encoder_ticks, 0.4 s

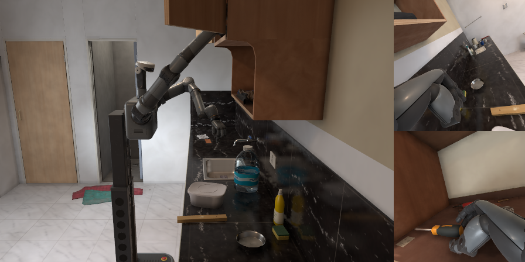R joints 135 54 -89 33 -40 64 -148, 602 -68 1075, 21 81 -54, 95 -4 31, 42, tips 17 18 123, 26 77 124, 6 77 125, -13 40 67. L joints 112 43 -112 108 74 -9 48, 539 -140 453, 2 -23 -97, -46 86 -21, 0, tips 23 -44 81, 23 -47 124, 6 -44 75, -13 -40 67. Torso joints 925. Camera 406 -1947 961, 0 97 -24, 100 0 0
3584,2659,1033,2427,1596,2773,366,42,17,18,123,26,77,124,6,77,125,-13,40,67,3322,2532,779,3278,2891,1942,2589,0,23,-44,81,23,-47,124,6,-44,75,-13,-40,67,925

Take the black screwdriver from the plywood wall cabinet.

3583,2653,1033,2420,1597,2774,364,44,16,16,123,26,77,124,6,77,124,-13,40,67,3322,2532,778,3278,2892,1942,2588,0,24,-44,82,24,-47,124,6,-44,75,-13,-40,67,925
